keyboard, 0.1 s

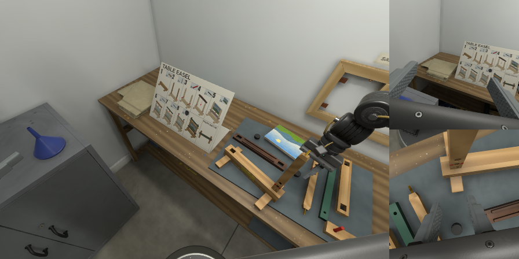R 386 556 293, -33 93 -15, -66 -11 74, 40. L -464 319 220, 29 7 95, 95 13 -30, 110. Base. Camera 695, 0 75 66, 100 0 0

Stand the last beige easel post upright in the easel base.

R> d9 f6 w2 i3 q1 l3
